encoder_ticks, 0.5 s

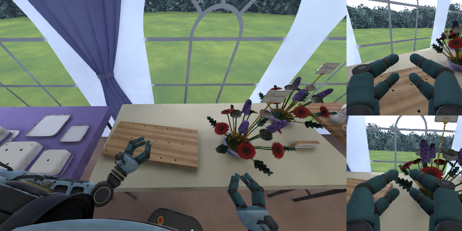R joints -35 71 -48 136 76 66 32, 309 -188 219, 96 26 9, 26 -97 4, 17, tips 19 -17 132, 19 16 132, -19 16 131, -19 -17 132. L joints -5 82 -67 137 92 63 37, 360 209 218, 96 -29 0, -29 -96 -1, 16, tips 19 16 131, 19 -16 131, -19 -16 131, -19 16 132. Torso joints 741. Base. Camera 129 20 682, 67 17 -72, 24 -97 0
1653,2853,1507,3591,2908,2797,2412,17,19,-17,132,19,16,132,-19,16,131,-19,-17,132,1995,2982,1282,3607,3099,2769,2469,16,19,16,131,19,-16,131,-19,-16,131,-19,16,132,741,0,0,2048

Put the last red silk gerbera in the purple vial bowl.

done
